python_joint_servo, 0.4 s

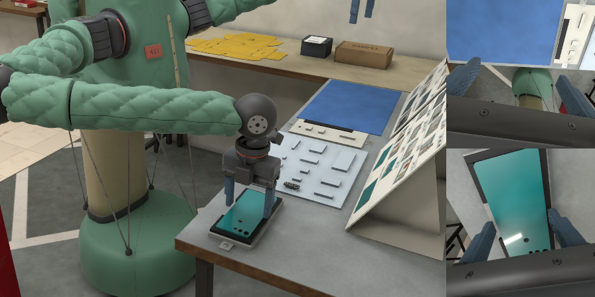R joints 98 61 -99 101 -87 87 -60, 781 -405 38, 0 0 -100, 98 17 0, 77. L joints 119 56 -95 106 -69 104 -128, 694 315 317, 0 0 -100, 0 -100 0, 110. Torso joints 490. Camera 1212 -1102 600, -52 72 -46, 80 60 3
right.servo_j([1.715, 1.056, -1.733, 1.759, -1.512, 1.519, -1.051])
right.gripper.move(0.077)
left.servo_j([2.079, 0.986, -1.652, 1.859, -1.206, 1.813, -2.235])
left.gripper.move(0.110)
torso.move(0.490)

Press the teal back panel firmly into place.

right.servo_j([1.713, 1.057, -1.732, 1.763, -1.516, 1.512, -1.040])
right.gripper.move(0.030)
